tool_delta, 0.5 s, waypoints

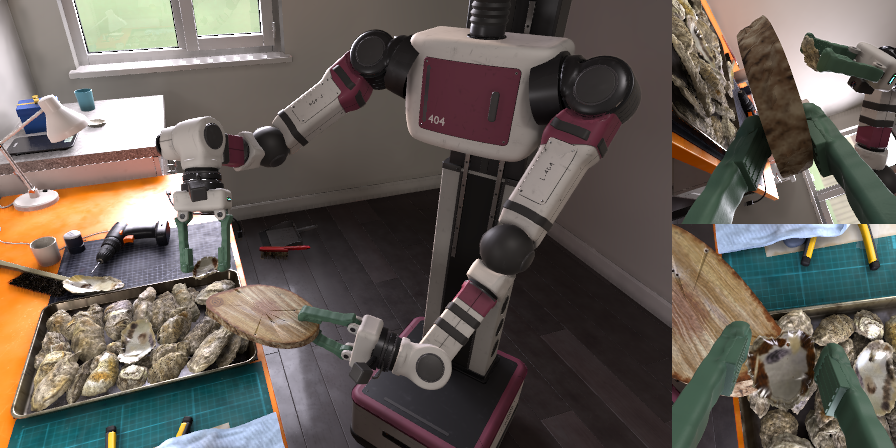R -222 463 640, 4 85 -53, -100 7 4, 46. L -53 547 586, -94 -17 30, 16 -99 -5, 19. Camera 1337, 0 52 86, 100 1 0

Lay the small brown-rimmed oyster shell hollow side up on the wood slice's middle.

R514437521522500449492 L499502500499500500482
